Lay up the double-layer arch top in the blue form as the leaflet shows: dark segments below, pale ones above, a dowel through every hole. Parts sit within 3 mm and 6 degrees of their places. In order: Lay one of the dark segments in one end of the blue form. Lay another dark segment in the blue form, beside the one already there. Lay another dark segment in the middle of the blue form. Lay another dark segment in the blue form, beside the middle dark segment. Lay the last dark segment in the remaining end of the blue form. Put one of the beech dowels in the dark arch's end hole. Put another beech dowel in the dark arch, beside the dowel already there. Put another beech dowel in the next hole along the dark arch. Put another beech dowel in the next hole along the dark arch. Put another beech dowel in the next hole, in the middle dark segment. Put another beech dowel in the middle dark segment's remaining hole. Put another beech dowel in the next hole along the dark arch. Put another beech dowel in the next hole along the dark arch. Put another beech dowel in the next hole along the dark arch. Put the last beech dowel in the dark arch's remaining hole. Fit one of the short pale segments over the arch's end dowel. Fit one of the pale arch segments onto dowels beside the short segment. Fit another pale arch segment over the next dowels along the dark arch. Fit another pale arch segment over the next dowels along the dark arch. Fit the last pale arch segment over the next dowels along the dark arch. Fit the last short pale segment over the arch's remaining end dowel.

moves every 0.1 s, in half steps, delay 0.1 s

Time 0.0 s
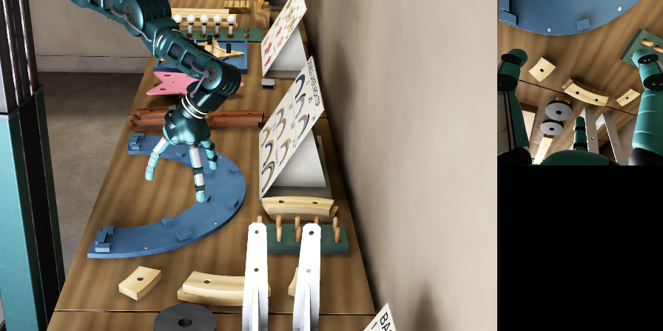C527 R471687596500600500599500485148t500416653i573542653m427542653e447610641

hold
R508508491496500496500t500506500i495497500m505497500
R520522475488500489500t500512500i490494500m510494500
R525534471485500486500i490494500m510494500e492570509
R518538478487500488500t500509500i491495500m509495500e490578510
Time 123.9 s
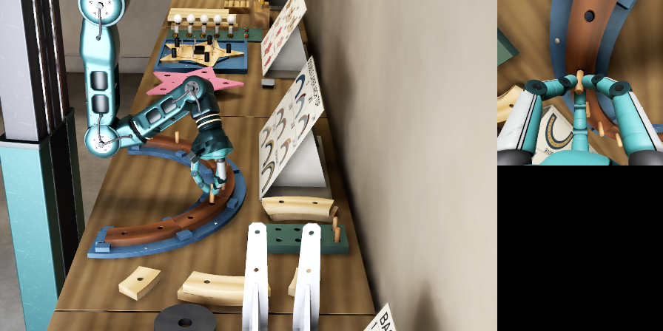C527 R482720646500600500447500585008t500487652i510506652m489506653e415693662

R500512500m506496497
R500512500
R500512500
R500512500
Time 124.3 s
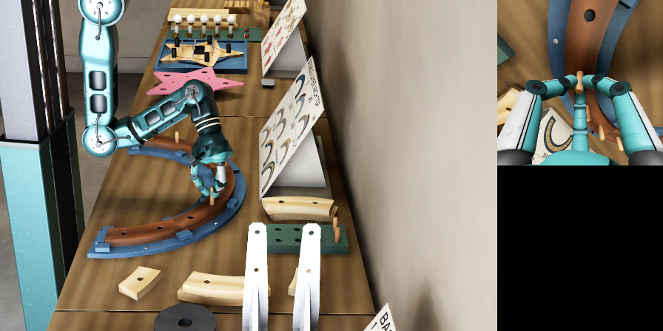C527 R482723646500600500447500585008t500487652i510506652m489506652e414693662

R500512500
R499512499
R499510499
R500510500
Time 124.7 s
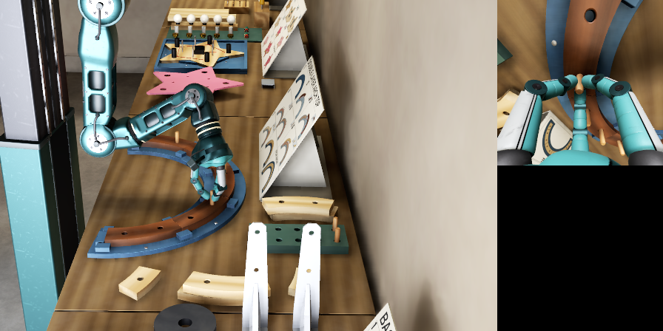C527 R482725645500600500447500585008t500487652i510506652m489506652e412693662

hold
Ri494496497m505495497
Rm505495497
Rm505495497
Rt500503499i496497498m504497498
R500502500t500501500i499499500m501499500
Rt500499500i501500500m499500500
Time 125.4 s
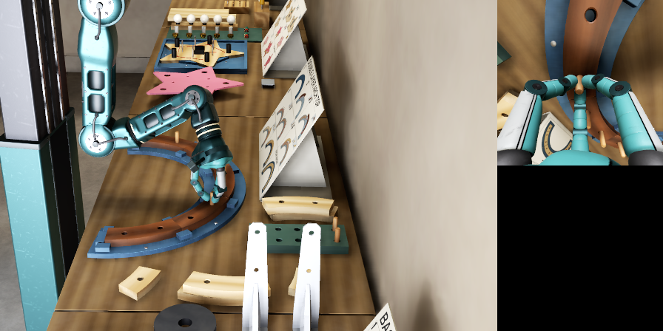C527 R482725646500600500447500585008t500487652i510506653m489506653e412693662

Rt500498500i501501500m499501500
R500500500t500498500i502501500m498501500
R501496499t500497500i502501500m498501500
R501486499t500493500i507504500m493504500
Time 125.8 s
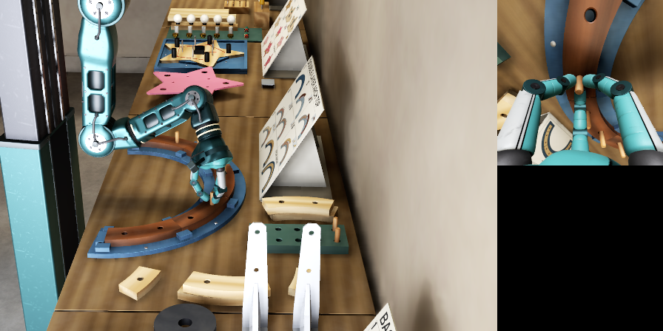C527 R482725645500600500447500585013t500484652i512507653m487507653e412693662

R500466500t500491500i509505500m491505500
R507450496t500494500
R535448480t500497500i505503500
R565458462500502500500t500499500
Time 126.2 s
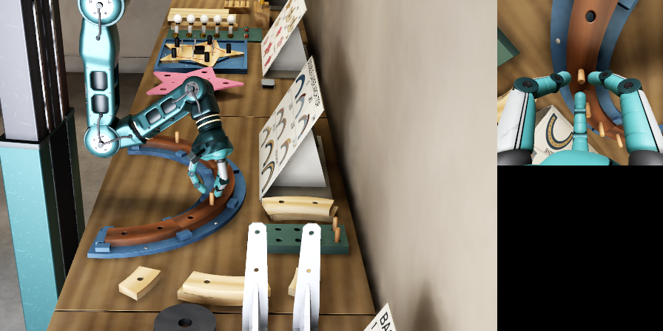C527 R487716643500600500447500585031t500476652i520512653m479512653e419693662

R593476445
R608492434500502500500
R615498430500502500500
R615500430499504499500
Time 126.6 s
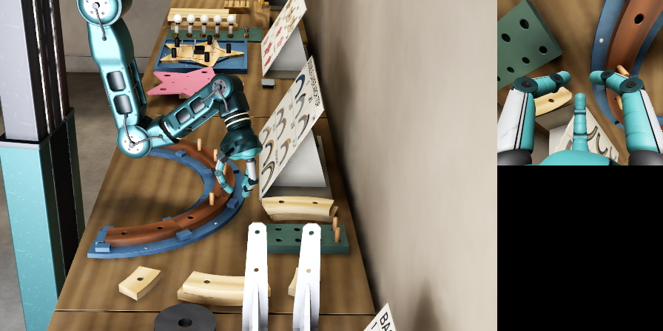C527 R506714631499600501448499586032t500476652i521512653m479512653e442691657

R614500431
R612500433
R612498433499502499500
R605500437
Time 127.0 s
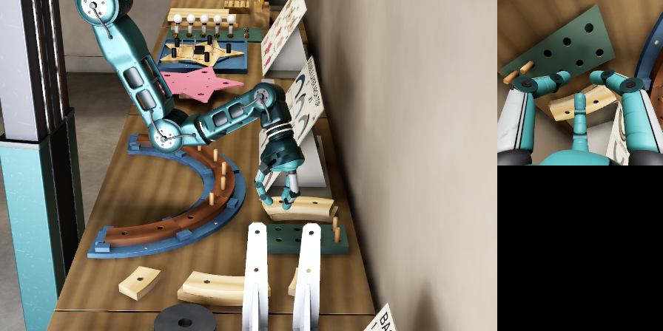C527 R529714617499600501450499587032t500476652i521512653m479512653e462682649

R593506445498502496500
R572514458498502496500
R544526476
R522530488
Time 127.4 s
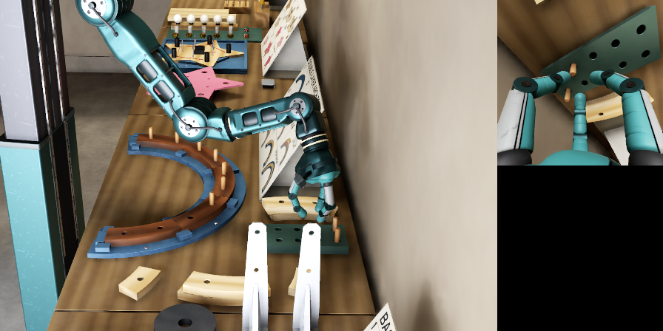C527 R544716607499600501451499587032t500476652i521512653m479512653e474672644

R507522498
R501508501
hold
hold
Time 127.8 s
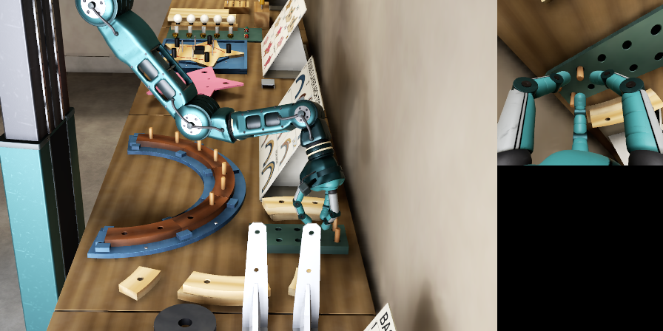C527 R545719607500600500451500587032t500476652i521512653m479512653e474672643

R501516501t500504500i496498500m504498500
R501532501499500501500t500505500i495497500m505497500
R500536503
R501530501t500505500i495497499m505497499
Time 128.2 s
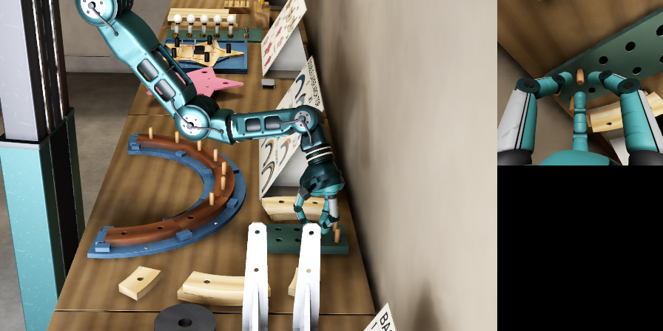C527 R545724607500600500451500587023t500480652i517510653m482510653e474672644

R500522500t500505500i495497499m505497499
R500514500i495497500m505497500
R500506500t500505500m504498500
R500502500t500505500i496498500m504498500
